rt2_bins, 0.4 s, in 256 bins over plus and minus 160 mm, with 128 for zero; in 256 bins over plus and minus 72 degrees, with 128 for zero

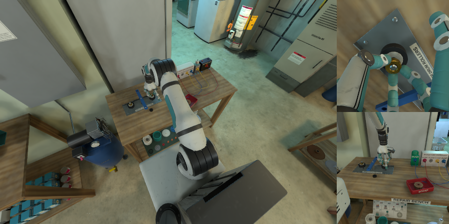R 728 -66 919, 0 0 -100, -1 100 0, 22, tips 0 -18 146, 89 -29 145, 12 16 147, -11 15 145, -98 -32 141. Camera 6 153 1746, 49 -26 -83, -47 -88 0

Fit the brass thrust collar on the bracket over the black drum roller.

0 128 128 119 128 128 128 242 128 116 135 128 128 128 135 137 134 122 135 133 129 128 129
